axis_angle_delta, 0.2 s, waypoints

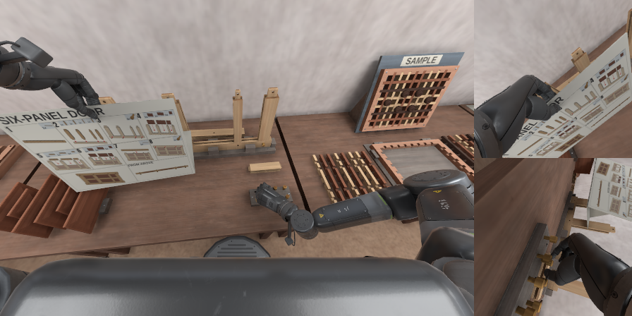R 338 -123 51, 81 -13 -57, 16 99 1, 15, tips 15 26 125, 15 67 126, 7 44 74, -10 40 66, -21 39 60. L 394 371 411, 0 0 -100, -100 -2 0, 0, tips 16 -40 124, 23 -54 125, 6 -51 125, -12 -49 120, -28 -51 109. Base. Head 0 55. Camera 63 1 677, 57 0 -82, 0 -100 0

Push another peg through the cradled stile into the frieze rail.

right position: -0.1 0.0 0.0; rotation: -1.00 0.02 0.02 0.5; gripper: 0.6; thumb: 0.0 0.7 0.0; index: 0.0 -0.6 0.0; middle: 0.0 0.0 0.0; ring: 0.0 0.0 -0.1; little: 0.0 0.0 0.0
left position: 0.0 0.0 0.1; rotation: 0.37 -0.73 0.58 0.1; gripper: 0.0; thumb: -0.1 -2.5 -1.1; index: -0.2 1.3 -0.6; middle: -0.1 1.0 -0.6; ring: 0.1 0.4 -0.2; little: 0.1 0.1 0.0
base: 0.0 0.0 0.0
